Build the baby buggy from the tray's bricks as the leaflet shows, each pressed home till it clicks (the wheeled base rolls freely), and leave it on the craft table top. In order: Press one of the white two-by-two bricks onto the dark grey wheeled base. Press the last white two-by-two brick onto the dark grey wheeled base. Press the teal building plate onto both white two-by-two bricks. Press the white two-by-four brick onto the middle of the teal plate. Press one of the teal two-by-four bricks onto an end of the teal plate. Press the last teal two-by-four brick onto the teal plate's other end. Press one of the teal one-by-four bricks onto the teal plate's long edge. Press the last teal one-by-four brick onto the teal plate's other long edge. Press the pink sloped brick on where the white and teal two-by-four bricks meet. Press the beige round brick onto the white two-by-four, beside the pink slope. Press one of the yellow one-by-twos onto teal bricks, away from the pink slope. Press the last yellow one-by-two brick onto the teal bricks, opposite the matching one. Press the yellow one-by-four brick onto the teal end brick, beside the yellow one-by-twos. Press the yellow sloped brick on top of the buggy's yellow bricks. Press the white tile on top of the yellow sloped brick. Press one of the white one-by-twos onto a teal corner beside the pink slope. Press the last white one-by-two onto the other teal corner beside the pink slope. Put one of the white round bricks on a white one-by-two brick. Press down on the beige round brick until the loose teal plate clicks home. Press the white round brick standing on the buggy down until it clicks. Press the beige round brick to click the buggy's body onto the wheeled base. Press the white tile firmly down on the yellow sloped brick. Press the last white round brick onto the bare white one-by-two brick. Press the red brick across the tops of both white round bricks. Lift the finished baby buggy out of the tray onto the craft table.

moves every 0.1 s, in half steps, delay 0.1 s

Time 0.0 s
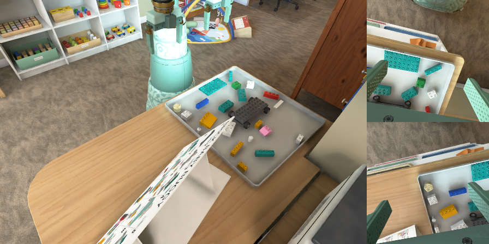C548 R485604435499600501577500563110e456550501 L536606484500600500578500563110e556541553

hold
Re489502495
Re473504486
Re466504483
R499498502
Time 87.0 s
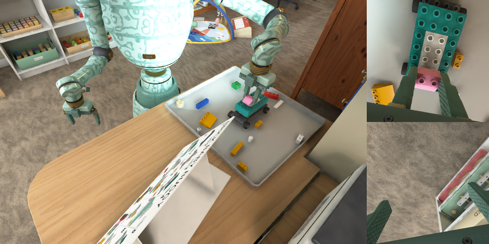C548 R387697425500600501600500498110e403646495 L564641405500600499565500424030e593595471

hold
L499508502
L498514504502502501500
L499514502
L500508500
L501502498
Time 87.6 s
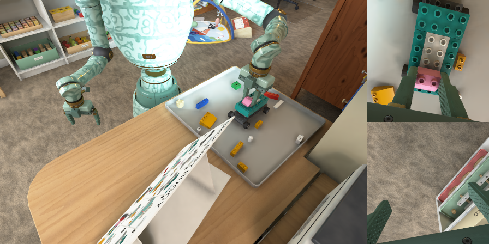C548 R387697425500600501600500498110e403646495 L564644405499600500565500424030e592596471

L503504497
L503508497
L502512501
L502518501
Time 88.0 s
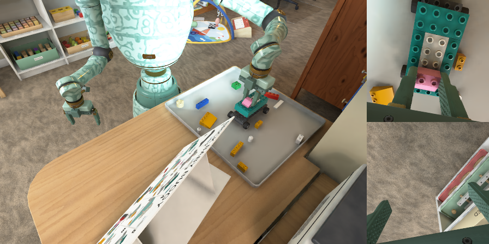C548 R387697425500600501600500498110e403646495 L564644405499600500565501424030e592596471

L501520503
L501518503
hold
hold
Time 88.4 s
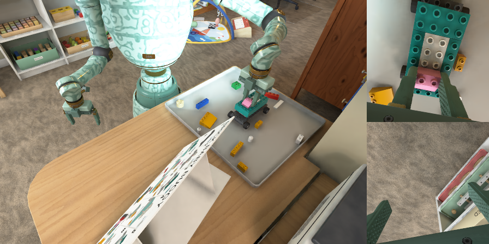C548 R387697425500600501600500498110e403646495 L564645405499600500565500424030e592597472

L500520500
L500522500
hold
hold
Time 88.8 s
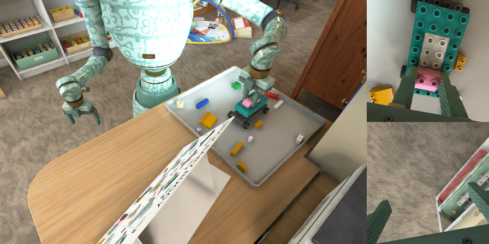C548 R387697425500600501600500498110e403646495 L564645405499600500565500424030e592597471

hold
L501526503
L501528503
hold
hold
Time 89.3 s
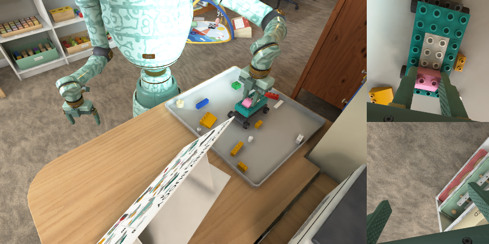C548 R387697425500600501600500498110e403646495 L564645405499600500565500424030e592597471

hold
hold
L499514502
L499502502502500501510
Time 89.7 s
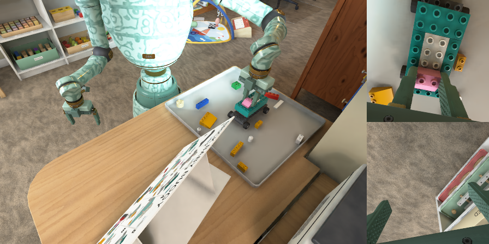C548 R387697425500600501600500498110e403646495 L564645405499600500565500424030e592597471

L499500502500500500506
L500496500
hold
L500496500
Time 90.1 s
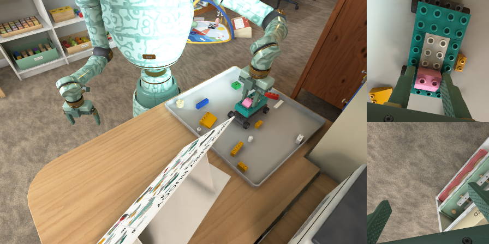C548 R387697425500600501600500498110e403646495 L564644405499600500565500424036e592596472

L500486500
L500474500
L499472502
L499478502
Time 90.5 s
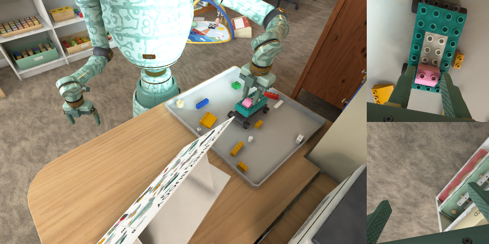C548 R387697425500600501600500498110e403646495 L564641405500600500565500424036e593595471

L500488500502500501500
hold
hold
hold
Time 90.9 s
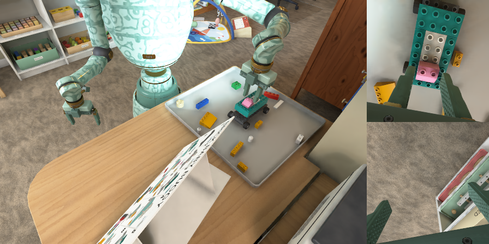C548 R387697425500600501600500498110e403646495 L564639405499600501565501424036e593593470

L500498500500500500464
hold
hold
hold
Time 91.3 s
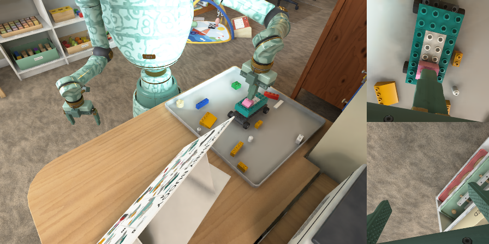C548 R387697425500600501600500498110e403646495 L564639405499600501565501424000e593593470

L499502502
L499508502
L500512500
L500512500
L500510500
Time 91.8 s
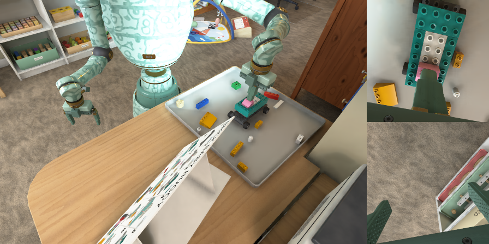C548 R387697425500600501600500498110e403646495 L564640405499600501565501424000e593594471

L499516502
L499518502
hold
hold
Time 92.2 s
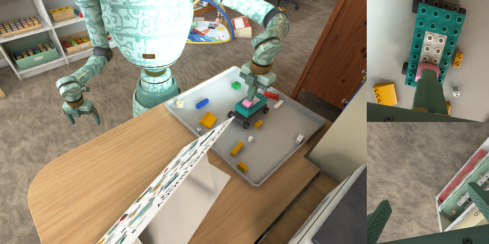C548 R387697425500600501600500498110e403646495 L564640405499600500565500424000e593594471

L499522502
L499524502
hold
L501524503
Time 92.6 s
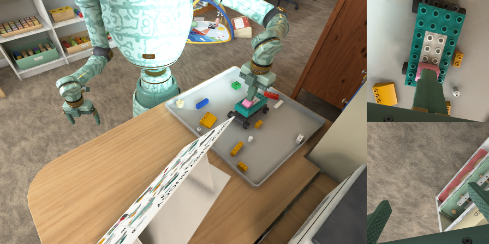C548 R387697425500600501600500498110e403646495 L564640405500600500565500424000e593594471

hold
hold
hold
L499526502
L499528502e493520501
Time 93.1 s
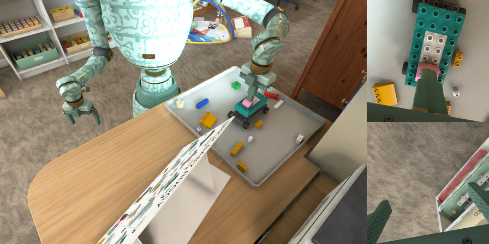C548 R387697425500600501600500498110e403646495 L564640405499600500565500424000e593594471

hold
L501530503
hold
hold
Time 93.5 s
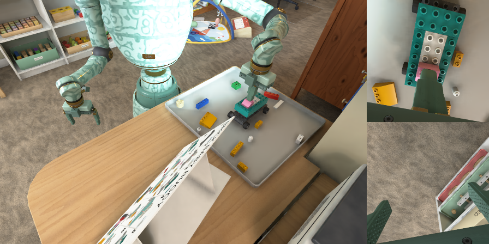C548 R387697425500600501600500498110e403646495 L564640405499600499565500424000e592595471

L499516502
L499504502
L498500504
hold
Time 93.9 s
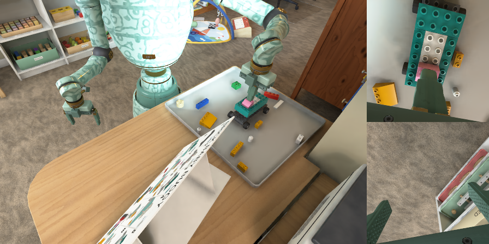C548 R387697425500600501600500498110e403646495 L564640405499600501565501424000e593594471

L500500500
L502502496
L501502498500504500500
L499502502501506498500
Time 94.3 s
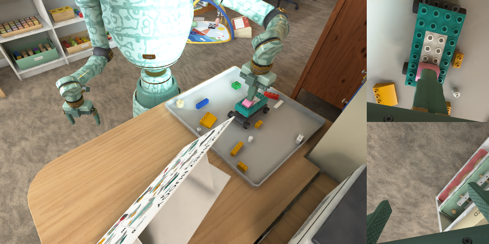C548 R387697425500600501600500498110e403646495 L564640405499600501565501424000e593595470

L499502502500498500500
L499502502500488500500
L499502502500492500500
L500502500500502500500
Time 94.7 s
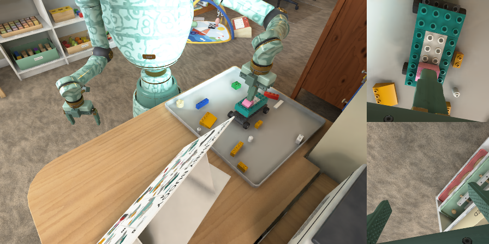C548 R387697425500600501600500498110e403646495 L564640405500600501566501425000e593594471

L500506500
L499510502500502500500
L499514502
L499518502
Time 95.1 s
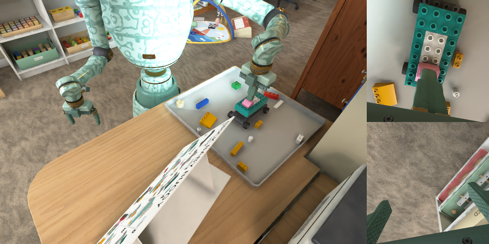C548 R387697425500600501600500498110e403646495 L564640405500600500565500424000e593594471

hold
hold
L499522502
L499524502
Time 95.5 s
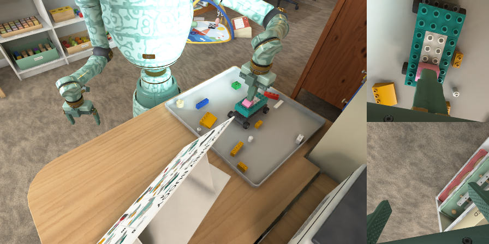C548 R387697425500600501600500498110e403646495 L564640405500600500565500424000e593594471

hold
hold
hold
L501526503
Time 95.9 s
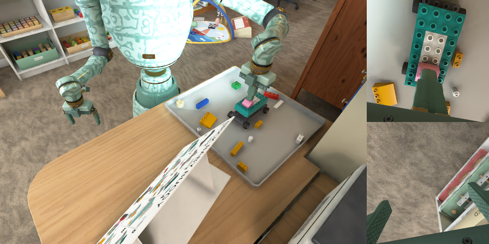C548 R387697425500600501600500498110e403646495 L564640405500600500565500424000e593595471

L501528503
L499530502
hold
hold
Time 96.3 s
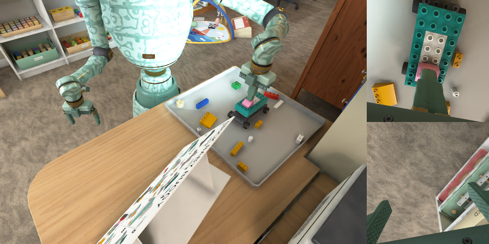C548 R387697425500600501600500498110e403646495 L564640405500600499565500424000e593595471

hold
hold
L501514503
L501500503
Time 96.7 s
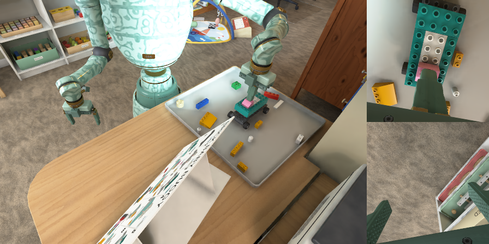C548 R387697425500600501600500498110e403646495 L564640405500600499565500424000e593595471

L499494502
L500490500500500500540
L500492500500500500540
L500496500500500500536
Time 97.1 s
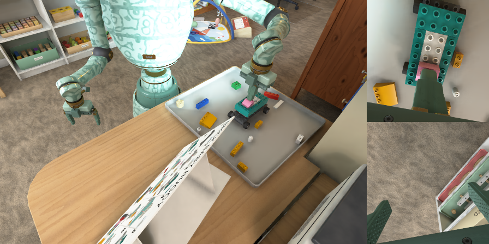C548 R387697425500600501600500498110e403646495 L564639405499600501565501424022e593593470

hold
L498500499
L493510495
L489520491
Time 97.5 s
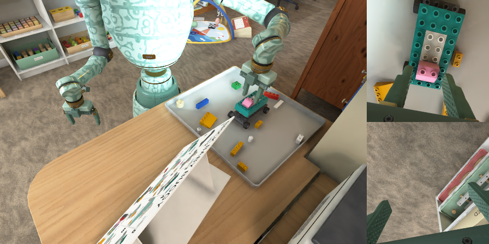C548 R387697425500600501600500498110e403646495 L564639405499600501565501424043e593593470

L490524493
L496522498498500499500
L499516502
hold
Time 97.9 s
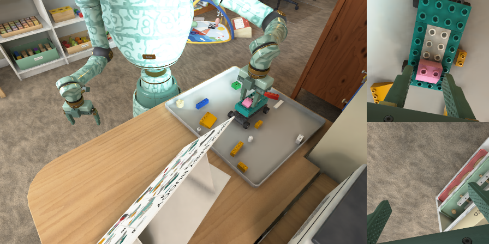C548 R387697425500600501600500498110e403646495 L562644404500600501565501424043e591596469

hold
hold
L500500500500500500477
hold
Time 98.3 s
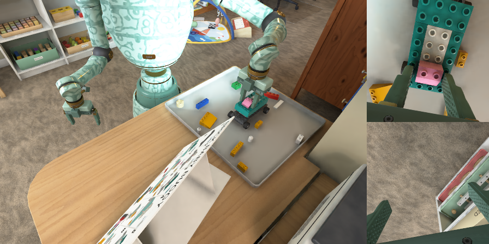C548 R387697425500600501600500498110e403646495 L562644404500600500565500424043e591597470

hold
hold
L500502500
L500508500e497512503
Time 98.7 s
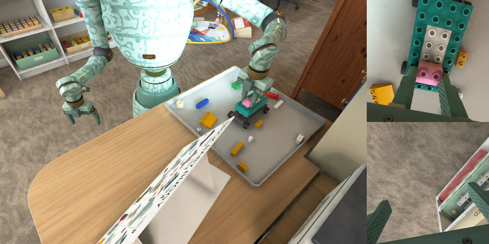C548 R387697425500600501600500498110e403646495 L562644404500600500565500424030e591597469

L500514500
L499520502
L499524502
hold
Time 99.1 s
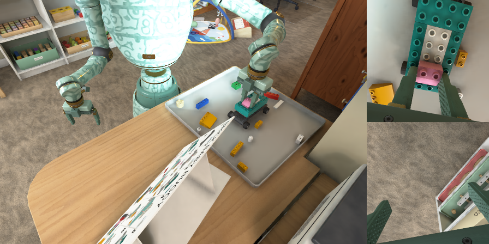C548 R387697425500600501600500498110e403646495 L562644403500600500565500424030e591598469

hold
L500516500
L501506503
L501500503
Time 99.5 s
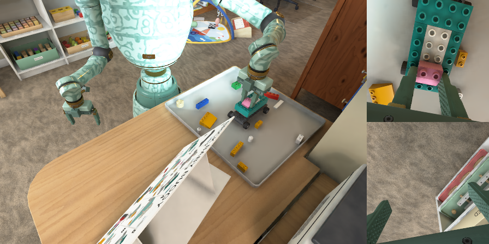C548 R387697425500600501600500498110e403646495 L562644403500600500565500424030e591598469

L500496500
L498492499
L500488500
hold
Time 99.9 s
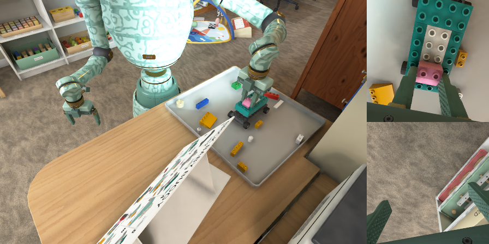C548 R387697425500600501600500498110e403646495 L562644403499600500565500424030e591597469

hold
L499498502
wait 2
L500504500
L500510500
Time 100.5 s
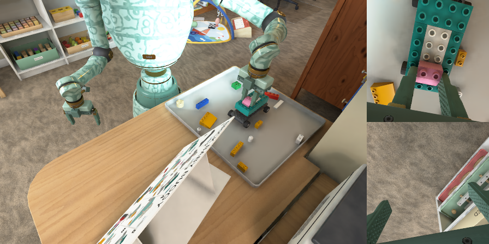C548 R387697425500600501600500498110e403646495 L562643404499600500565500424030e591597469

hold
L499502502500500500510
L500500500500500500507
hold
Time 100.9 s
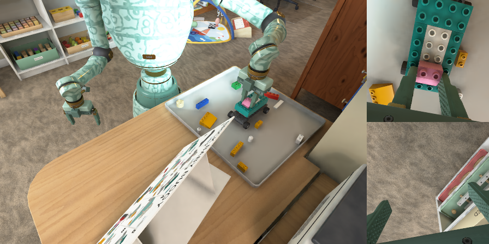C548 R387697425500600501600500498110e403646495 L562644404500600500565500424040e591598469

L500500500
L499496502
L499480502
L492462503500502500500
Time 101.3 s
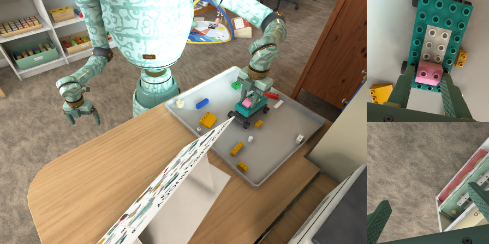C548 R387697425500600501600500498110e403646495 L562644404500600500565500424037e591597469

L462458512500512500500
L431466521500524500509
L404492527500542500500e480522474
L389518531500558500500e468544469
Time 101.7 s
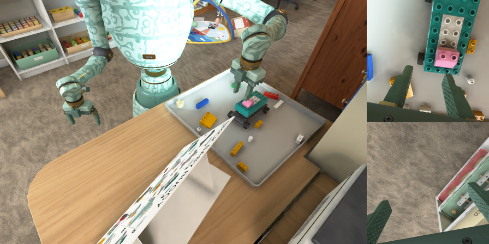C548 R387697425500600501600500498110e403646495 L552636406500600500555500417046e591594467

L384534533500566500500e458554467
L386540534500568500500e449558466
L386542534502568501500e443560465
L386542534502566501500e435560464
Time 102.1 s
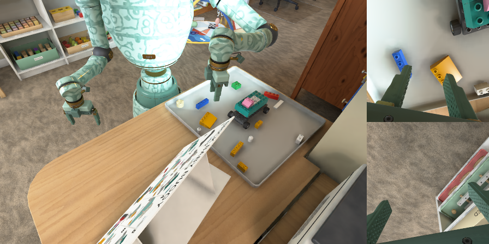C548 R387697425500600501600500498110e403646495 L528644414500600500510500401046e583605460

L391538532500564500500e431556469
L398536531499558502500e434544470
L413532526499546502500e446530473
L433528520500530500500e454524481
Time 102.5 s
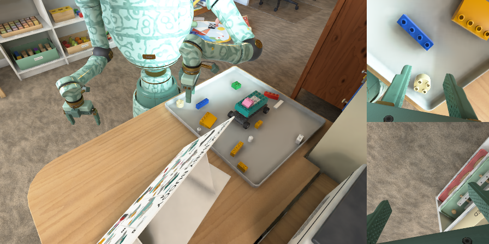C548 R387697425500600501600500498110e403646495 L506652420500600500466500406046e569616453

L455524514500516500500
L475520509
L490512504
hold
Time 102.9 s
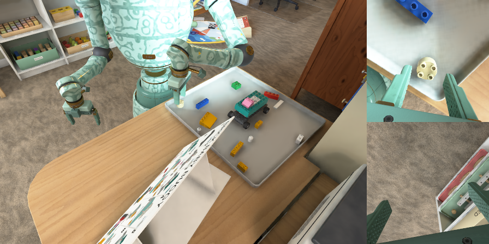C548 R387697425500600501600500498110e403646495 L497657423500600500456500410046e561621451

hold
hold
L501514503499504502500
L503528503499506502500
L503530503500506500500
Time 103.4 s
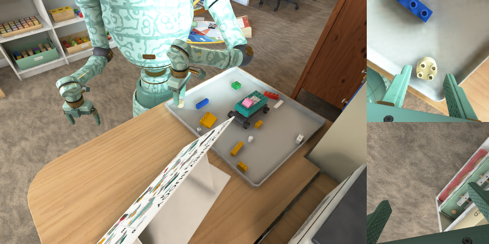C548 R387697425500600501600500498110e403646495 L497659423499600500455500411046e561623454

L502524501
L500514500
L500504500498500499473
hold
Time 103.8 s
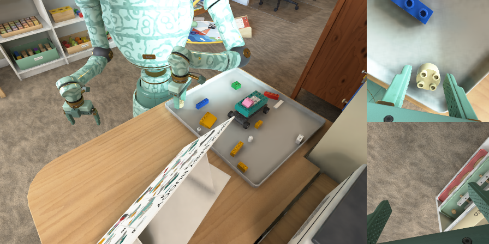C548 R387697425500600501600500498110e403646495 L498663423499600500453500412041e560625456

hold
hold
L502496501
L504480500
L513462499500498500500e517478485
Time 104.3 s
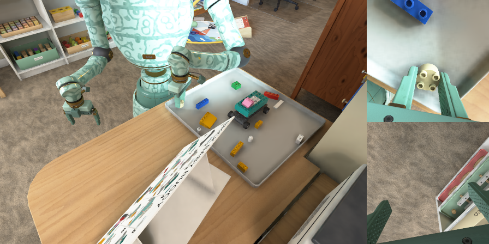C548 R387697425500600501600500498110e403646495 L498663423500600500453499412030e560625456

L543448492500486500500e541462489
L575444486502470501500e566448502
L601448482502452501500
L613454478500440500500
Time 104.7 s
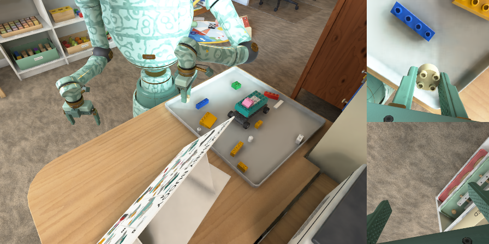C548 R387697425500600501600500498110e403646495 L506654421499600499463499407030e568618454

L620456479500434500500
L620456479500432500500e570434549
L620456477500432500500e560436549
L620456477500434500500e551434548
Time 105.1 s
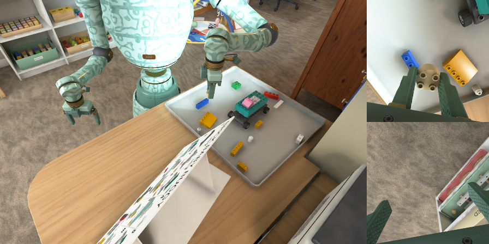C548 R387697425500600501600500498110e403646495 L531644417499600499508499400030e585603463

L618462478500436500500
L611470479500440500500
L597484482501454498500
L580494486501468498500
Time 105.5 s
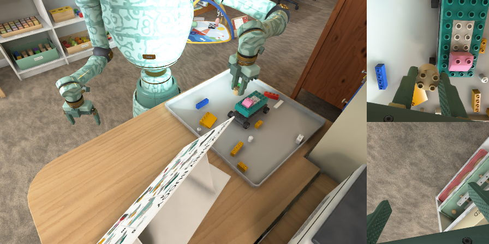C548 R387697425500600501600500498110e403646495 L555636412499600499553500415030e595590472

L554504490500484500500
L533508494498494499500
L516506498
hold
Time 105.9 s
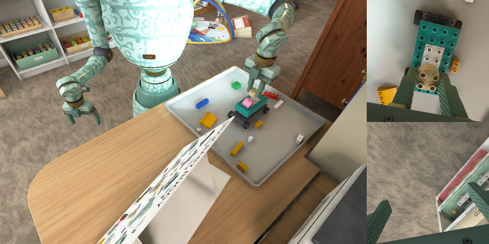C548 R387697425500600501600500498110e403646495 L568637409500600499565499424030e597586476

hold
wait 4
L498500499
hold
L497500501
